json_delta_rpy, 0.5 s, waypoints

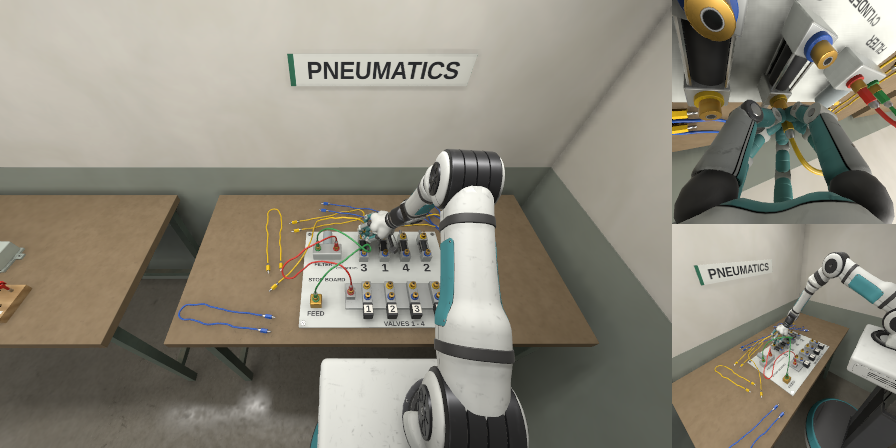R 685 74 81, 29 51 -81, 39 71 59, 11, tips 0 -9 143, 11 -2 145, 11 11 145, -11 12 144, -11 -2 145. Base. Camera 19 187 933, 64 0 -77, 0 -100 0

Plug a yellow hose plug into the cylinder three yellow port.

{"arm": {"position": {"x": 1.0, "y": 0.3, "z": -1.5}, "rotation": {"roll": 0.0, "pitch": -0.1, "yaw": -0.1}, "grip": 0.09, "thumb": {"thumb_x": 0.0, "thumb_y": -2.1, "thumb_z": -1.0}, "index": {"index_x": 2.2, "index_y": -1.0, "index_z": -1.3}, "middle": {"middle_x": 1.1, "middle_y": 1.6, "middle_z": -1.0}, "ring": {"ring_x": -0.9, "ring_y": 1.5, "ring_z": -1.6}, "little": {"little_x": -3.1, "little_y": -0.9, "little_z": -1.1}}, "base": {"forward": -0.1, "left": -0.1, "turn_left": 0.0}}
